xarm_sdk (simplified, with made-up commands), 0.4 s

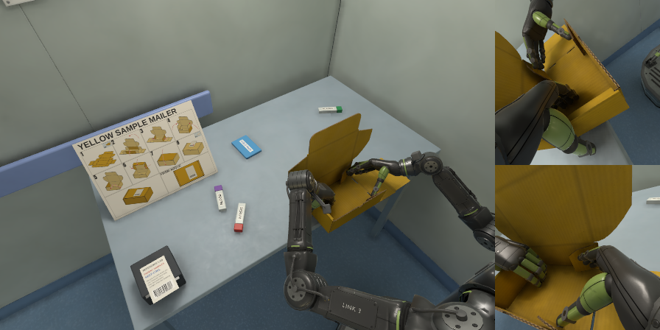R 497 -68 838, -1 82 -57, 100 2 0, 96, tips 16 -13 123, 22 106 124, 4 106 126, -13 107 122, -27 101 104. L 504 111 801, 0 8 -100, -2 100 8, 82, tips 15 3 124, 21 -94 126, 4 -94 125, -13 -91 122, -28 -92 108. Base. Camera 123 568 1687, 59 -30 -75, -50 -87 -5
right.set_servo_cartesian([497.1, -68.4, 838.0, 179.8, -55.0, 91.0])
right.set_gripper_position(850)
right.move_thumb(15.7, -12.7, 122.9)
right.move_index(21.7, 106.2, 124.0)
right.move_middle(4.2, 106.1, 125.5)
right.move_ring(-12.5, 107.0, 121.6)
right.move_little(-27.1, 101.3, 103.9)
left.set_servo_cartesian([504.1, 111.5, 800.6, 175.4, -0.1, -179.1])
left.set_gripper_position(729)
left.move_thumb(14.9, 3.1, 124.3)
left.move_index(21.2, -94.5, 125.7)
left.move_middle(4.5, -94.0, 124.6)
left.move_ring(-12.8, -90.8, 121.6)
left.move_little(-27.7, -92.5, 108.1)
base.move(0.0, 0.0, 0.0)

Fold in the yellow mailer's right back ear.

right.set_servo_cartesian([497.4, -64.7, 837.4, 179.9, -55.0, 90.9])
right.set_gripper_position(848)
right.move_thumb(15.6, -14.2, 122.3)
right.move_index(20.5, 108.5, 123.6)
right.move_middle(4.2, 105.9, 125.5)
right.move_ring(-12.4, 106.4, 121.5)
right.move_little(-27.8, 103.6, 102.4)
left.set_servo_cartesian([502.9, 112.4, 790.3, 174.0, -0.4, -179.0])
left.set_gripper_position(732)
left.move_thumb(15.2, 1.8, 124.6)
left.move_index(21.1, -95.6, 125.4)
left.move_middle(4.3, -94.6, 125.0)
left.move_ring(-12.8, -90.5, 121.6)
left.move_little(-27.8, -92.5, 108.2)
base.move(0.0, 0.1, 0.0)
